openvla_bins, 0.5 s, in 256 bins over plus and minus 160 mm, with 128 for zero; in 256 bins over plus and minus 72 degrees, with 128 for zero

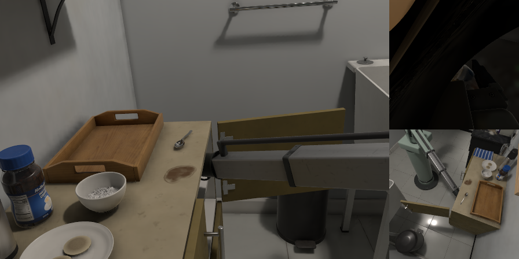R -216 111 1114, -99 1 14, 14 17 98, 84. Camera 1277, -8 -91 -41

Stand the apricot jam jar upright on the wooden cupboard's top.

171 141 89 128 128 128 211
